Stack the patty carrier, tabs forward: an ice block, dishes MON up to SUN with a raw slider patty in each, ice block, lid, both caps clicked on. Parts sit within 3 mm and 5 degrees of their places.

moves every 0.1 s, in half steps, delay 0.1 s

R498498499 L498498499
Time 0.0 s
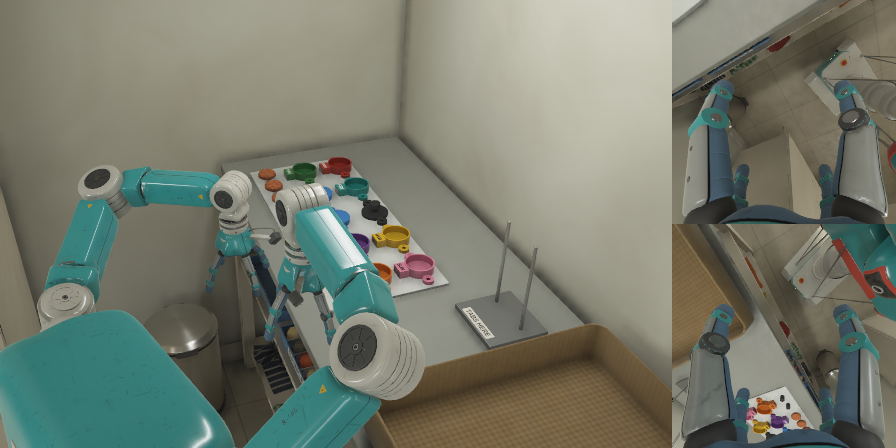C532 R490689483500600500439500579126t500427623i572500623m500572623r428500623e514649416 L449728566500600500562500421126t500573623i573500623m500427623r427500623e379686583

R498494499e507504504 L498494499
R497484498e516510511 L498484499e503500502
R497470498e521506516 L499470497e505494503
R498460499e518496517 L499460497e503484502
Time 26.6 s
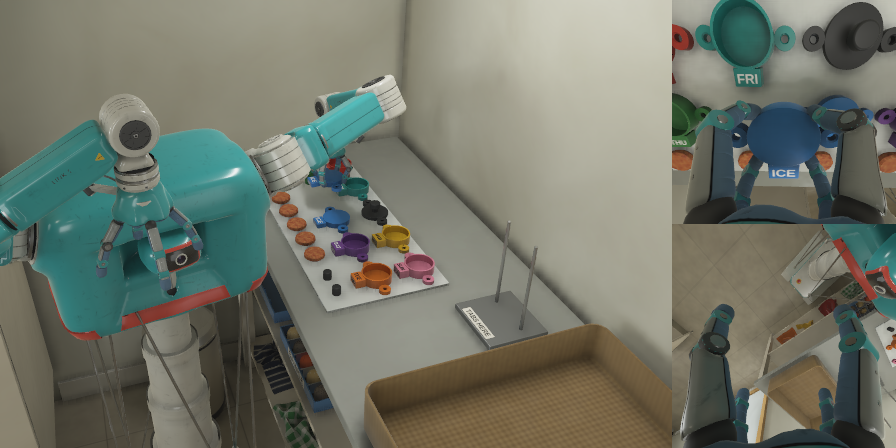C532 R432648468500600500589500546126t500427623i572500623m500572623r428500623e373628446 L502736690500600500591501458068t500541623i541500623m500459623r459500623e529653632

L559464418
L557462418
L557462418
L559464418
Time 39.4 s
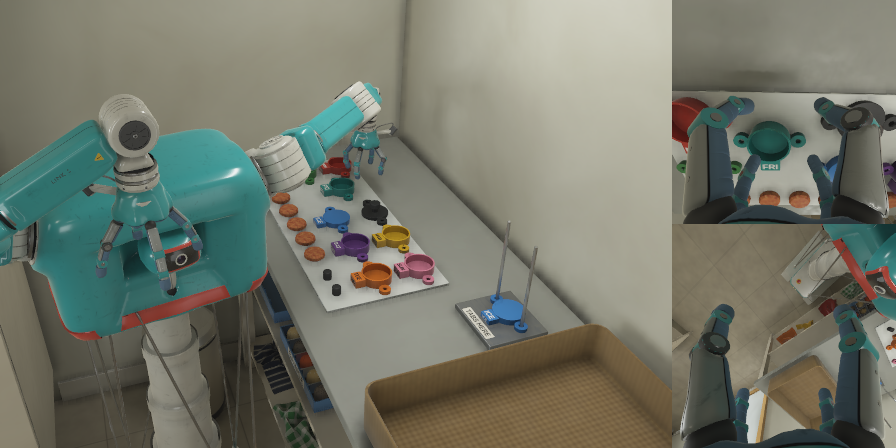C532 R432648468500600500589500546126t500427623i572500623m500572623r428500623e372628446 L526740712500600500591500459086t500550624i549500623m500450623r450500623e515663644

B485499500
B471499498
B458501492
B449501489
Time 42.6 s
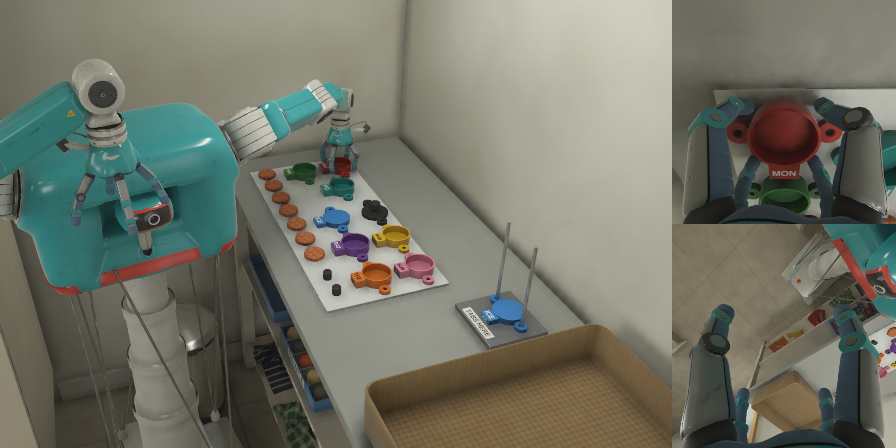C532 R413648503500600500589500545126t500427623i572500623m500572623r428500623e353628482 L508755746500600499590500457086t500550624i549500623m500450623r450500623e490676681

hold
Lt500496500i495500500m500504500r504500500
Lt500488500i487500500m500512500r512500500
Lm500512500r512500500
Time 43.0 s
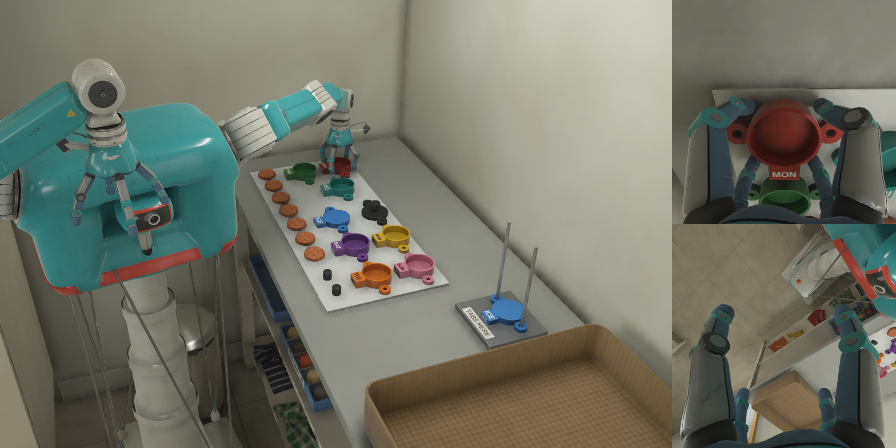C532 R413648503500600500589500545126t500427623i572500623m500572623r428500623e353628482 L508755746500600500590500457078t500545624i545500623m500454623r454500623e490676681

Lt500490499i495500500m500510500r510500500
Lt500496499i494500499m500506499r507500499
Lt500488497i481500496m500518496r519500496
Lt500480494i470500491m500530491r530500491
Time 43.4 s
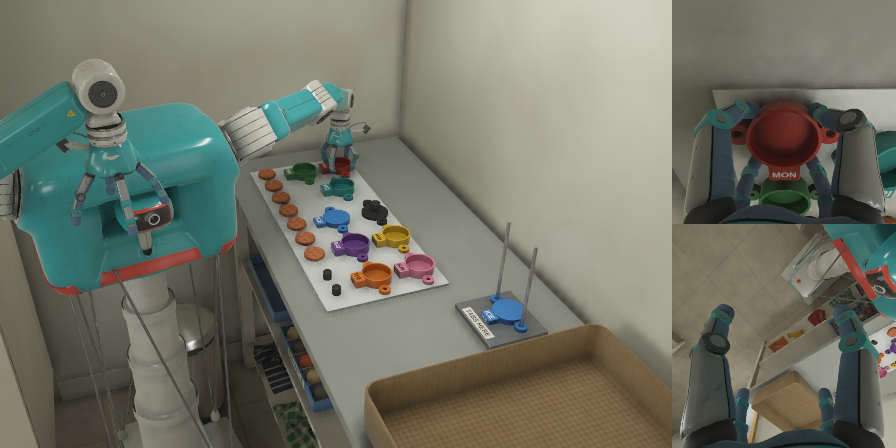C532 R413648503500600500589500545126t500427623i572500623m500572623r428500623e353628482 L508755746500600500590500457071t500542623i542500623m500458623r457500623e490676681

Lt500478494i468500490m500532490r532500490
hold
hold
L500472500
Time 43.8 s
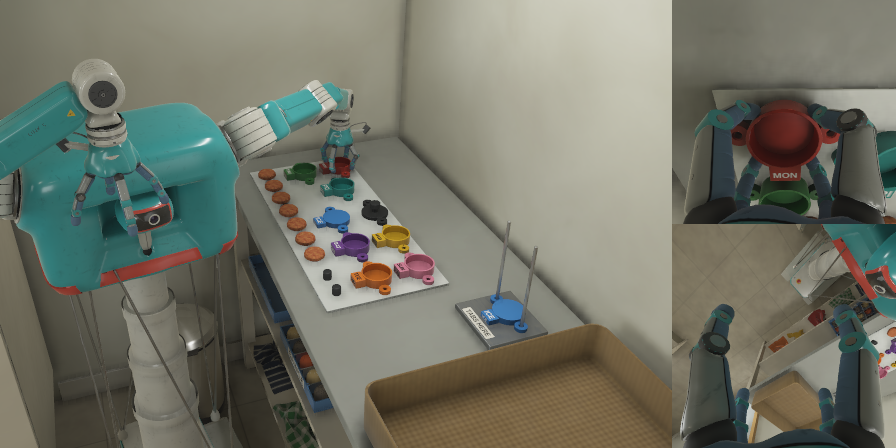C532 R413648503500600500589500545126t500427623i572500623m500572623r428500623e353628482 L508755746500600500590500457070t500541623i541500623m500458623r458500623e490676681

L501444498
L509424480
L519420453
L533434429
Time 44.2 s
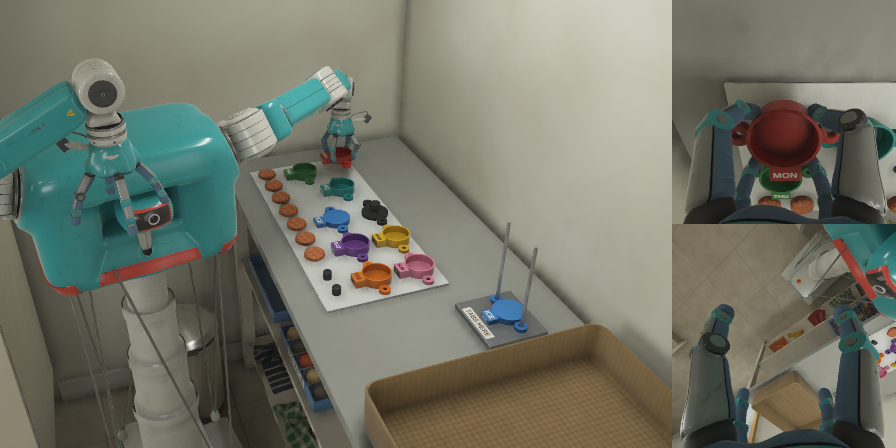C532 R412648503500600500589500545126t500427623i572500623m500572623r428500623e353628482 L509743743500600500590500457070t500541623i541500623m500458623r458500623e497666678

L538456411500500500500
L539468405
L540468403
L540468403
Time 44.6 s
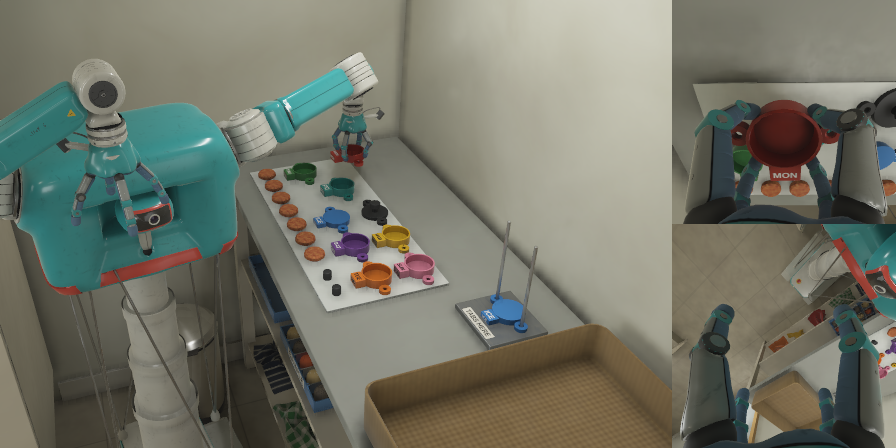C532 R413648503500600500589500545126t500427623i572500623m500572623r428500623e353628482 L519733722500600500590500456070t500541623i541500623m500458623r458500623e518648656

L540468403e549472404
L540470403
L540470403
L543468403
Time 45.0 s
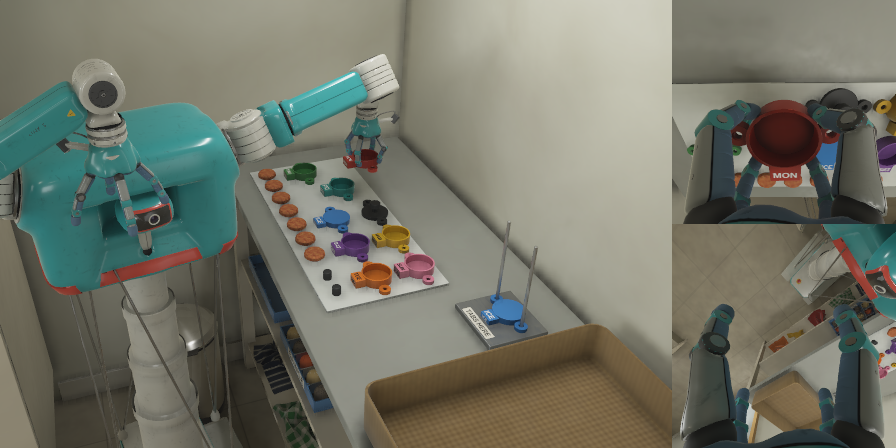C532 R413648503500600500589500545126t500427623i572500623m500572623r428500623e353628482 L527727703500600500590500457070t500541623i541500623m500458623r458500623e525644640

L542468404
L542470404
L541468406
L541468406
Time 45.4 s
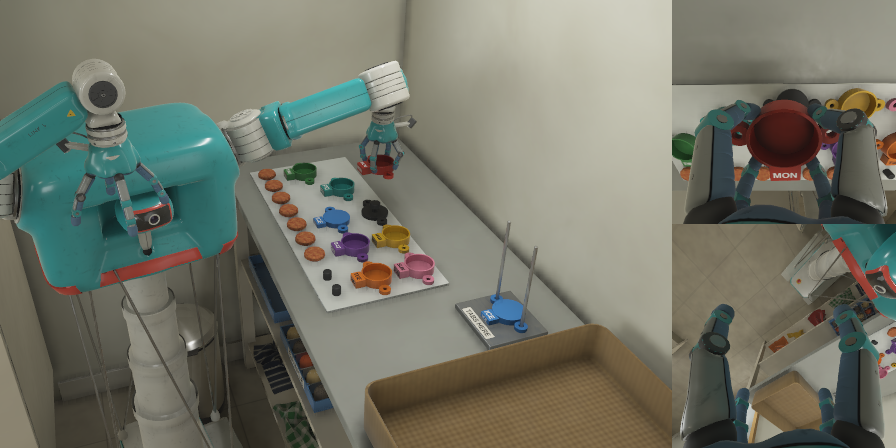C532 R413648503500600500589500545126t500427623i572500623m500572623r428500623e353628482 L536721682500600500590500457070t500541623i541500623m500458623r458500623e529639618

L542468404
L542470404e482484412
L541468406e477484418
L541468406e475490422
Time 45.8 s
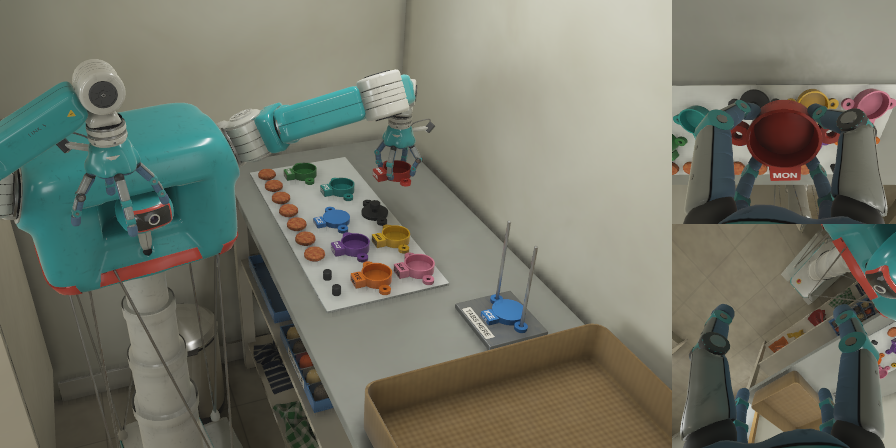C532 R413648502500600500589500545126t500427623i572500623m500572623r428500623e353628482 L546714661500600500590500457070t500541623i541500623m500458623r458500623e527636598

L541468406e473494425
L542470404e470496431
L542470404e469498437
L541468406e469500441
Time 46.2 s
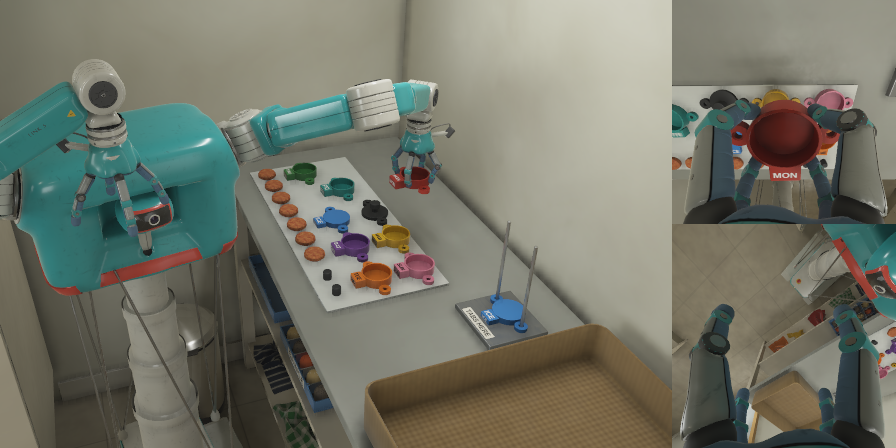C532 R413648502500600500589500545126t500427623i572500623m500572623r428500623e353628482 L555708640500600500590500457070t500541623i541500623m500458623r458500623e521635581

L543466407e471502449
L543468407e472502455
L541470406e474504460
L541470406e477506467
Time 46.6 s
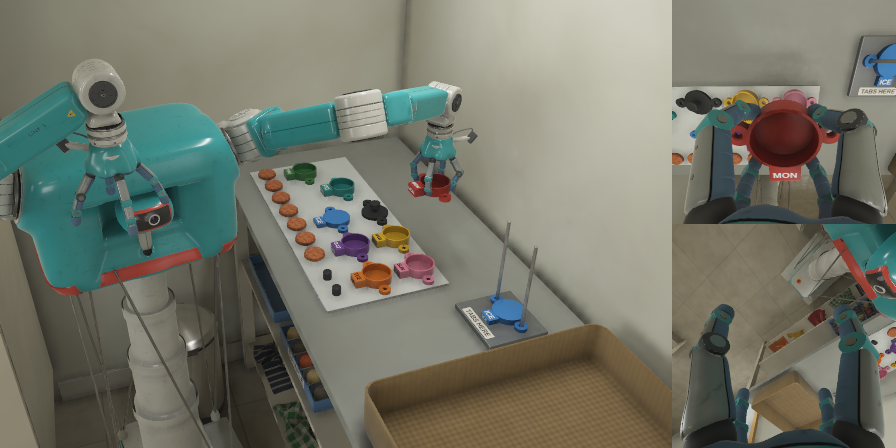C532 R413648503500600500589500545126t500427623i572500623m500572623r428500623e353628482 L565701617500600500590500457070t500541623i541500623m500458623r458500623e513635568

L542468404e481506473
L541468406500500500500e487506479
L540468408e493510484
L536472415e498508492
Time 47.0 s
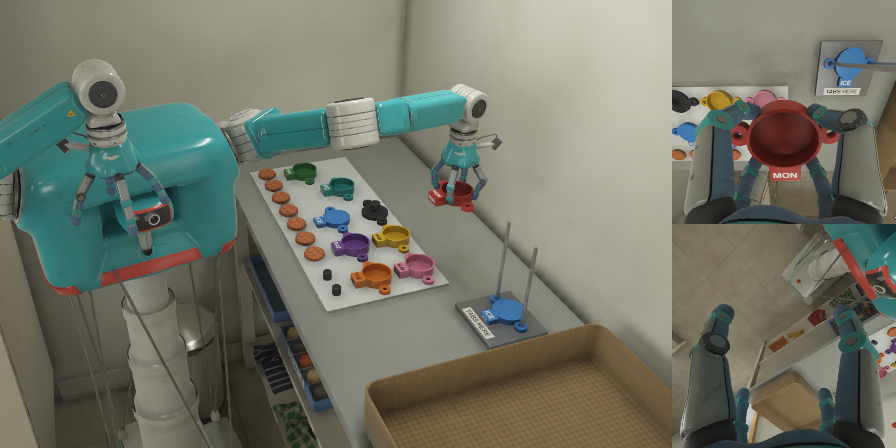C532 R413648502500600500589500545126t500427623i572500623m500572623r428500623e353628482 L574694596500600500590500457070t500541623i541500623m500458623r458500623e510637563

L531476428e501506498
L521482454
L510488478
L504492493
